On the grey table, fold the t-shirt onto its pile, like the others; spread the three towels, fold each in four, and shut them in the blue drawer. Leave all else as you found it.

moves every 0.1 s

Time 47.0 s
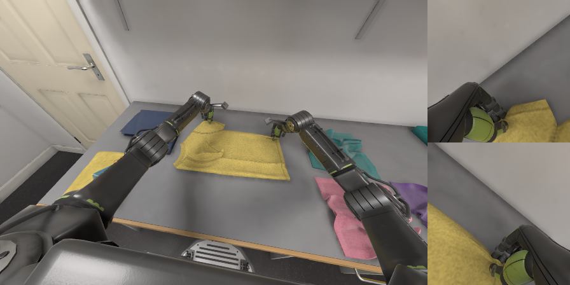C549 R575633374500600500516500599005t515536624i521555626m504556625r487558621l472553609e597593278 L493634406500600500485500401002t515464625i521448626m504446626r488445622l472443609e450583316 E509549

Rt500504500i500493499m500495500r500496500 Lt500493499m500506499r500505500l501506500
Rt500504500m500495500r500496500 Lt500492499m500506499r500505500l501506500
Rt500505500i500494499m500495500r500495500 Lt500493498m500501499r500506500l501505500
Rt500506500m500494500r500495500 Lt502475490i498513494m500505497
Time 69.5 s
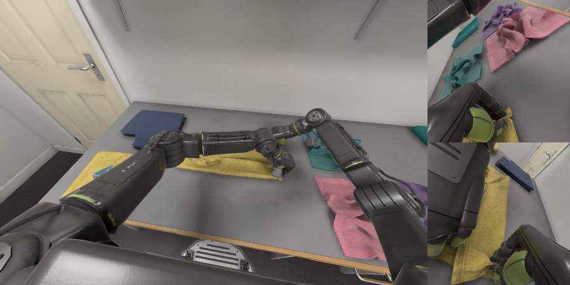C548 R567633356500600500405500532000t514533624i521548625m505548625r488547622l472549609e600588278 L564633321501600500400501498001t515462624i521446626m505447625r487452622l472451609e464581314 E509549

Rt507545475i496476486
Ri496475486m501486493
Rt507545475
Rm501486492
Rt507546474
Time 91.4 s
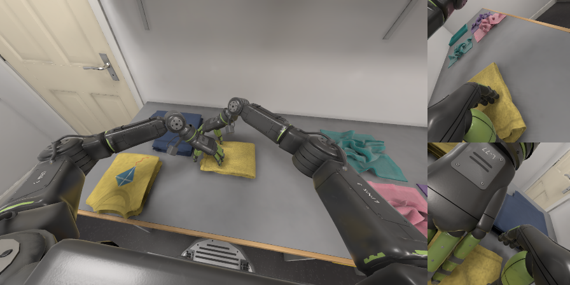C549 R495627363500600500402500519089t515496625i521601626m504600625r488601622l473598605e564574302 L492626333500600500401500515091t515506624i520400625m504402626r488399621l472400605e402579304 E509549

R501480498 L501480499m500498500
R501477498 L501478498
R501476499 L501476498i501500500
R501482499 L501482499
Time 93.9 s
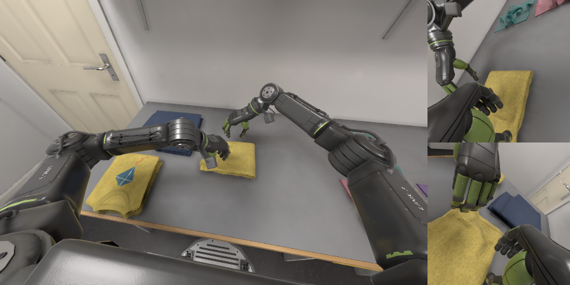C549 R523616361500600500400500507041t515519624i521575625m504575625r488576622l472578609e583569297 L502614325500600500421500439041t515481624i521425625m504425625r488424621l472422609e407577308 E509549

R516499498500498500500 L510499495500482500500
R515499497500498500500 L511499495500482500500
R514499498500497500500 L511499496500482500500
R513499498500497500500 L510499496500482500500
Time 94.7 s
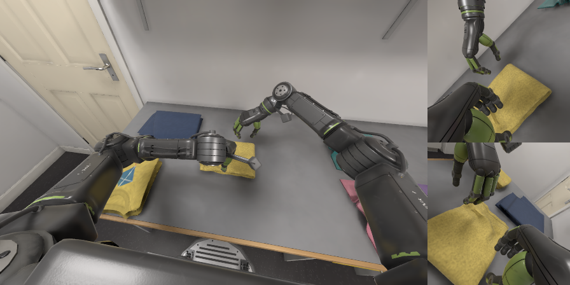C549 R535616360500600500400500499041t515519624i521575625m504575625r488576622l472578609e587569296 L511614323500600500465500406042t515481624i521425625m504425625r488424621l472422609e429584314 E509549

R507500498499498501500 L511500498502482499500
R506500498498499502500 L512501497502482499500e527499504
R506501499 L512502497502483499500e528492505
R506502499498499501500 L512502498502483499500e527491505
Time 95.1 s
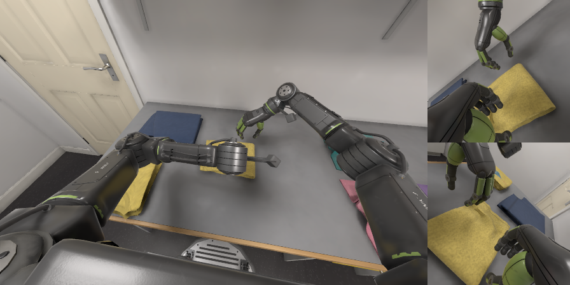C549 R538616360498600498400498497041t515519624i521575625m504575625r488576622l472578609e587569295 L516615322501600503491503400042t515481624i521425625m504425625r488424621l472422609e441584316 E509549

R506503498498499501500 L512503498502483499500e527489505
R504502498498499501500 L512503499502483499500e526479507
R505503498499499501500 L512503499502483499500e527473507
R504503498499499502500 L512504499502484499500e527473505
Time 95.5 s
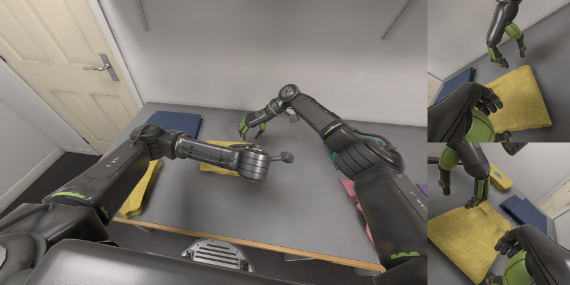C549 R540618359496600495400495495041t515519624i521575625m504575625r488576622l472578609e587570295 L522617322502600507518506402042t515481624i521425625m504425625r488424621l472422609e453576318 E509549

R504504498 L512504498502485498500e526477502
R503503499498500501500 L511504498501485498500e524480500
R503504499498500501500 L511504499501485499500e526485497
R501504498499499501500 L511504500502486499500e525491495
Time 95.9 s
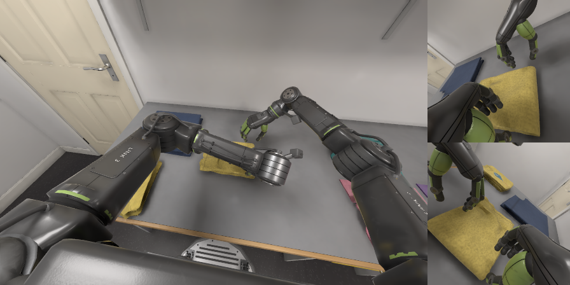C549 R542620359493600493400493495041t515519624i521575625m504575625r488576622l472578609e586571296 L527620322501600510540508409042t515481624i521425625m504425625r488424621l472422609e465567318 E509549

R501504498499499501500 L510505500502486499500e521492495
R501504498499499501500 L510505499501487499500e520494494
R500503498499499501500 L510504499501488499500e520496493
R500503498 L509504500502488499500e517498493
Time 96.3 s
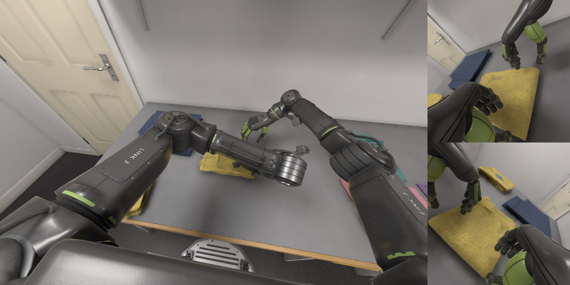C549 R543623359492599491401491493041t515519624i521575625m504575625r488576622l472578609e584572296 L532622322500599512558510419042t515481624i521425625m504425625r488424621l472422609e474565315 E509549

R500503499499500501500 L508504500502489499500e516498493
R500503499499500501500 L508504500501490499500e517500492
R499503499499499501500 L508503500501491499500e515502492
L505502500501493499500e511501494
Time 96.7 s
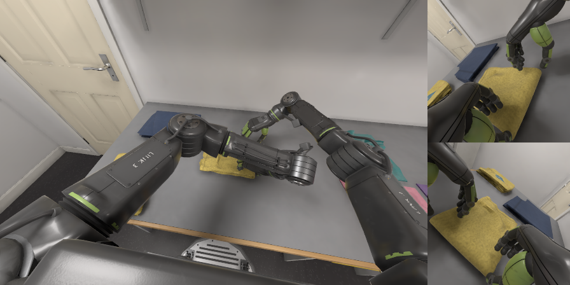C549 R543625359490599489401489493041t515519624i521575625m504575625r488576622l472578609e582573297 L536624323499599514570511429042t515481624i521425625m504425625r488424621l472422609e481565312 E509549

hold
L499499499
hold
hold
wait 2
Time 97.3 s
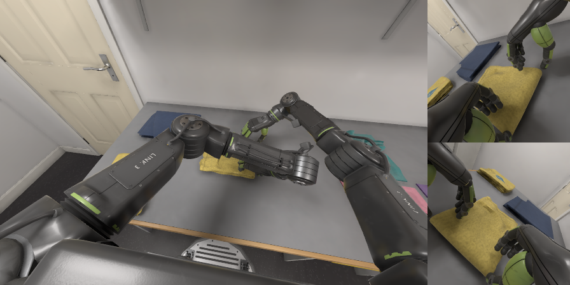C549 R543625359490599489401489492041t515519624i521575625m504575625r488576622l472578609e582573297 L537625323499599515572511431042t515481624i521425625m504425625r488424621l472422609e482565311 E509549

R498499498 L497499500
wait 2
R499498499
hold
R498499499 L499500499
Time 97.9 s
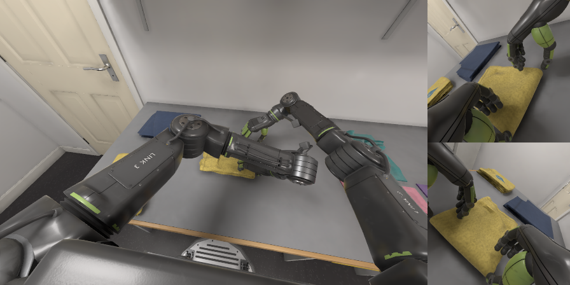C549 R543625359490599489401489493041t515519624i521575625m504575625r488576622l472578609e582573297 L536625323499599515572511431042t515481624i521425625m504425625r488424621l472422609e482565311 E509549

R498502498 L499502499
R499505497 L499505499
R499506497 L500506500e500509498
R499507497 L500507500e499511498
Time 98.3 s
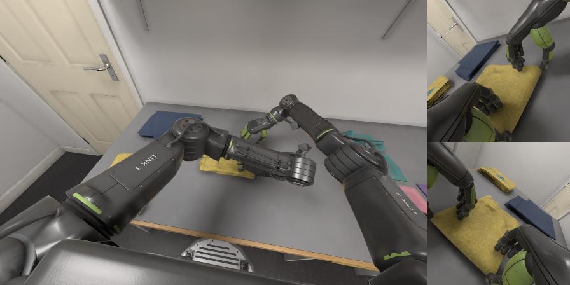C549 R542627358490599489401489493041t515519624i521575625m504575625r488576622l472578609e582574296 L536627323499599515572511431042t515481624i521425625m504425625r488424621l472422609e482567311 E509549

R498508497 L499508500e499511498
R498509497 L499509500e498510498
R498508497 L499509500e501510497
R499507496 L499508500e500510497
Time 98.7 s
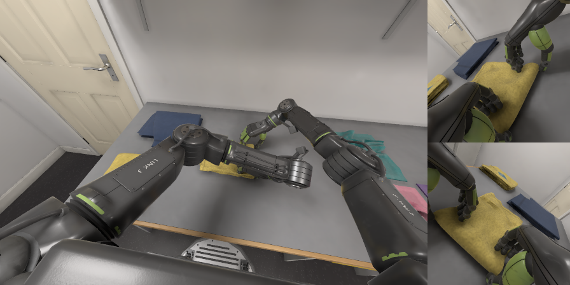C549 R542631357490599489401489492041t515519624i521575625m504575625r488576622l472578609e582576296 L536631324499599515572511431042t515481624i521425625m504425625r488424621l472422609e482571310 E509549

R499506497 L499506499e499509498
R499505498 L499505499e499507498
R499503498m500500501 Lm500500501
Rm500500501
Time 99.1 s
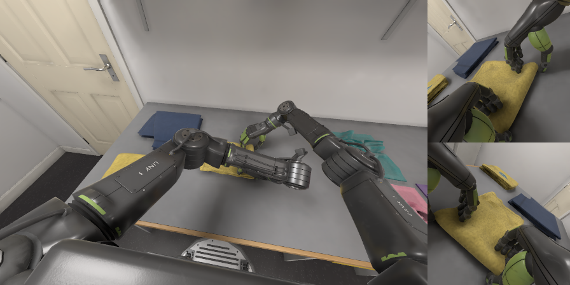C548 R542633357490599489401489493041t515519624i521575625m504575625r488576622l472578609e582577296 L537633324499599515572511431042t515481624i521425625m504425624r488424621l472422609e482574310 E509549

hold
Rm500500501 Li499499501r499500500
hold
Lm500500502r499500501
Ri501501501
hold
Lm500499501
hold
Ri500502500m500501501 Li501500500
R499503498
Li501500499r501500500
Li500499499
hold
Lr500499499
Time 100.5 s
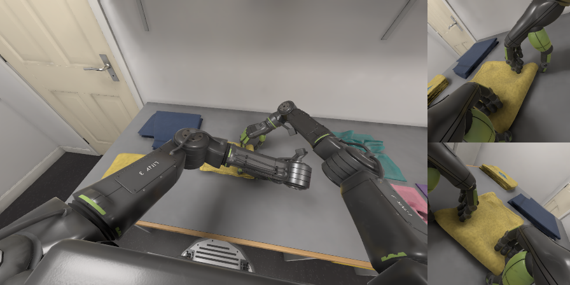C548 R542633357489599490401488493041t515519624i521575626m504575625r488576622l472578609e582577296 L537632324499599516572512431042t515481624i521425625m504425625r488424621l472422609e482574310 E509549

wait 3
Ri500502500 Li500500501
Rt500504501i500496500m500496501r500495500l500495500 Lt500495500i500503501m500504501r499504501l500504500
R498502498i500495500m500495500 L498503501i500504500m500505500
R497502498t500504500i500495500m500495500r500495500l500495500 L497503502i500506500r500504500l500504500
R497503498t500505500i500495500m500494500r500495500l500495500 L497503501t500496500i500506500m500505500r500505500l500505500
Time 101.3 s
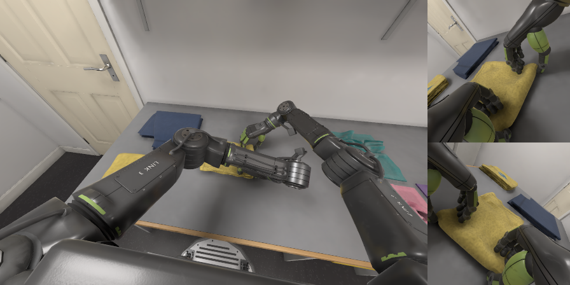C548 R541633357489599490401488493033t515522625i521571625m504571625r488571622l472573609e582577296 L536632325499599516572512432034t515477624i521428625m504428625r487428622l472426609e482574310 E509549

R497503498t500505500i500495500r500495500l500495500 L497503501t500496500m500504500r500505500l500505500
R497502498i500495500m500495500r500495500l500495500 L497503501t500496500i500506500m500504501l500505500
R497503498t500505500i500495500m500495500r500495500l500495500 L497503501t500496500i500506500m500504501r500505500l500505500
R496503499t499505500i500495500m500495500r500495500l500495500 L496503501t499496500i500506500r500505500l500505500
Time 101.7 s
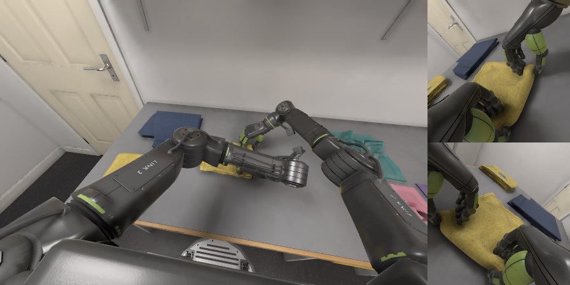C548 R540633357489599490401488492023t516527625i521565625m504566625r488565622l472567609e582577296 L535632326499599516572512432025t516474625i521434626m504434625r487433621l472432609e481574310 E509549

R496502499t499506500i500495500r500495500l500495500 L496503501t499495500i500507500m500504501r500504500l500505500
R497502498t499506500i500495500m500496501r500494500l500494500 L497503501t499495500i500507500m500504501r500504500l500506500
R497503498t500507500i500494500m500496501r500494500l500495500 L497503501t500494500i500507500m500504501r500504500l500506500
R498503499t500508499i500494500m500496500r500494500l501494500 Lt500494499i500508499m500504500r500504500l500506500
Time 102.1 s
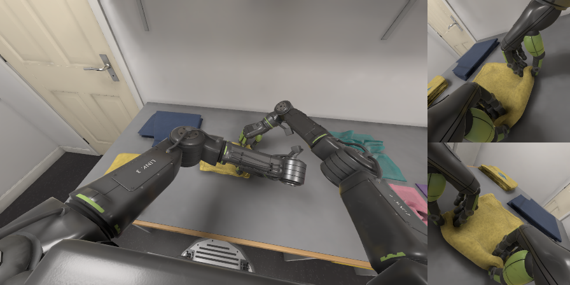C548 R539632357489599489401488493014t515531626i521560626m504561625r488558622l472560609e581578296 L534632327499599516572512432015t515470625i521441626m504439625r487439621l472439609e479574311 E509549

Rt500509499i500494500m500495500r500494500l501494500 L498504499t500493499i500509499m500504500r500504500l501506500
Rt500509499i500493499m500495500r500494500l500494500 L499504499t499493500i500508499m500504501r500504500l501506500
Rt500504499i500492499m500495500r500494500l500495500 Lt499494500i500508499m500504501r500504500l500506500
Rt501511497i500493498m500497499r500497500 Lt500491498i499507498m500501500r500509500
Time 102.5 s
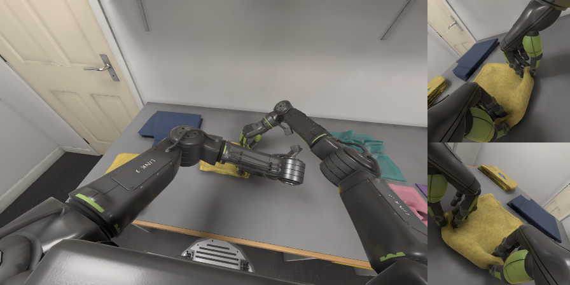C548 R538632357489599489401488492008t514534626i521556627m504558626r488551622l472553609e581578296 L534632327499599516572511432008t516467626i522447627m504443625r487443621l472446610e479574312 E509549

Rt503530488i499483493m500492496r500498499l500497500 Lt502472489i498517493m500507497r500510500l500505500
Rt506544477i498476488m501488494 Lt505457478i497524488m500511495
Rt508547472i497472486m501487494 Lt506452472i496527486m501513495r502507497
Lr502507497
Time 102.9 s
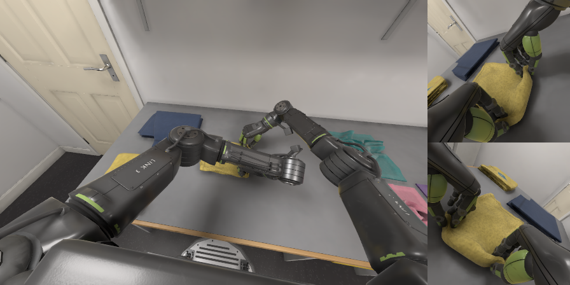C548 R538632357489599489401488492003t514538625i522555626m504557625r488548621l472550609e581577296 L534632327499599515572511431003t516465625i522449626m504446624r487452621l472451610e479574311 E509549

Li496528485
Lm500510495r500502499
Rt507546472m501486493r500499500 Lr500502499
hold
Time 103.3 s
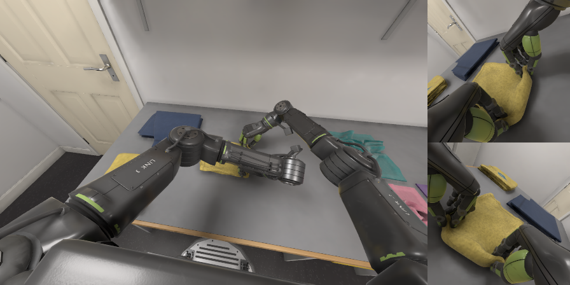C548 R538632357489599490401488493003t515538625i522555627m505557625r488548621l472550609e581577296 L534632327499599515572511431003t516465625i522449626m504447624r488456620l472451610e479574311 E509549

hold
hold
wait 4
R499498497 L498497498
R499492497 L497491497e498490504
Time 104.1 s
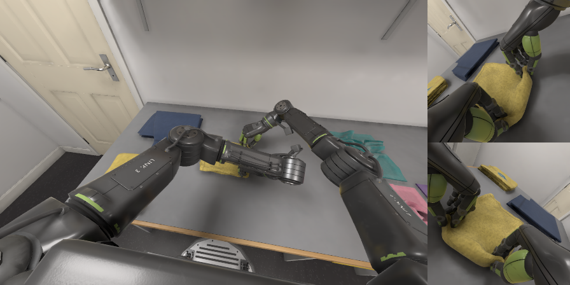C549 R538631357490599489401489493003t515539625i522555627m506557625r488548621l472550609e581577296 L534631326500599515572511431003t516465625i521449626m504447624r488456619l472451610e479573311 E509549

R497486498 L496486498e499484505
R496482498i496471485 L496482499e499482505
R495479498 L495480499e499479505
R494479499 L494480499e498478505
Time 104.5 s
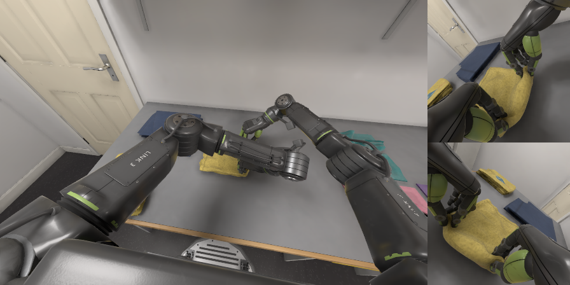C549 R537624356490599489401489493003t515539625i522555627m506557625r488548621l472550609e584575295 L532624326499599515572511431003t516465625i521449626m504446624r489457619l472451610e478565313 E509549

R493478500 L493479499e496479505
R492479499 L493478499e494478505
R492478499 L492478500e495479504
R491478500 L491479500e493481504
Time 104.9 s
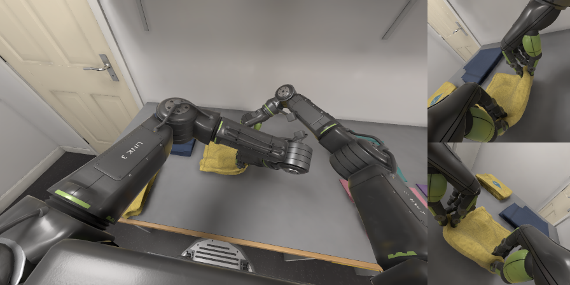C549 R534615357490599489401489493003t515539625i522555627m506557625r488548621l472550609e584571296 L529615326499599515572511431003t516465625i521449626m504446624r489457619l472451610e475556316 E509549

R489479500e495495503 L489480501e491481504
R489481500e495490505 L489481501e490482503
R489482501e494486506 L489482501e490483503
R489484501 L489484500e489485503
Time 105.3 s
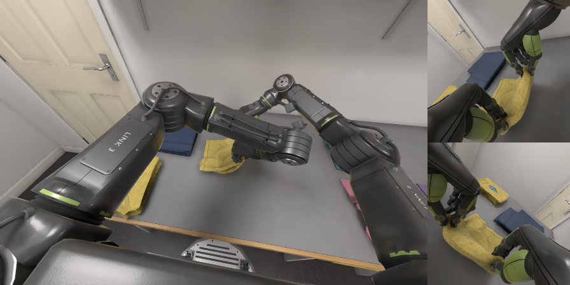C549 R529607357490599489401489493003t515539625i522555627m506557625r488548621l472550609e583566298 L525607327499599515572511431002t516465625i521449626m504446624r489457619l472451610e472547317 E509549

R489486500 L490486500e492489502
R491488500 L491488500e491490502
R495493499 L495493500
R498497499 L498497500
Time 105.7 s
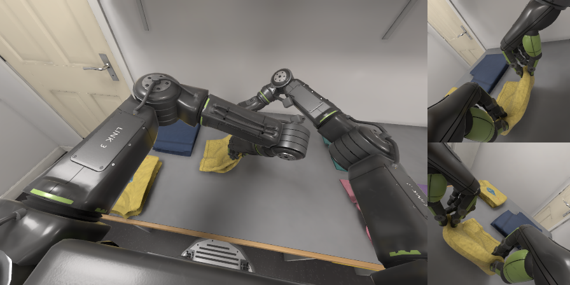C549 R527603358490599489401489493003t515539625i522555627m506557625r488548621l472550609e581564299 L522603328499599515572511431002t516465625i521449626m504446624r489457619l472451610e469543318 E509549

hold
hold
hold
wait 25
R494493500 L495493499
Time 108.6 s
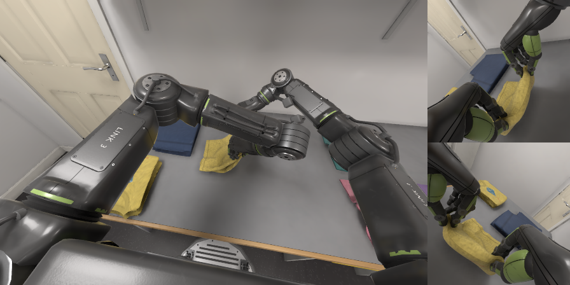C549 R526603358490599489401489493003t515539625i522555627m506557625r488548621l472550609e581564299 L522603327499599515572511431002t516464625i521448626m504446624r489457619l472451610e468543318 E509549

R489488501 L491488499e492489501
R486485501 L488486500e490486501
R486485501 L487485500e488486501
R486484501 L488484499e489480499
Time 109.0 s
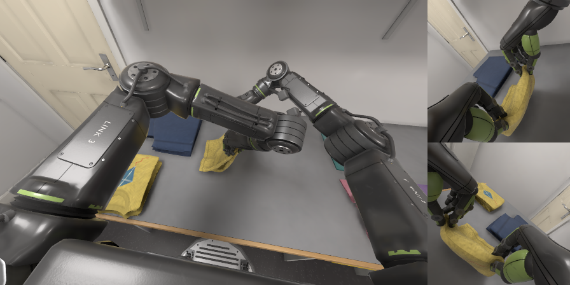C549 R521597359490599489401489493003t515539625i522555627m506557625r488548621l472550609e577561301 L517597328499599515572511431002t516464625i521448626m504446624r489457619l472451610e464538318 E509549

R487483501 L488483499e490476497
R487482500 L487482499e488474496
R486482500 L486482499e487474495
R486481500 L486481499e486472493
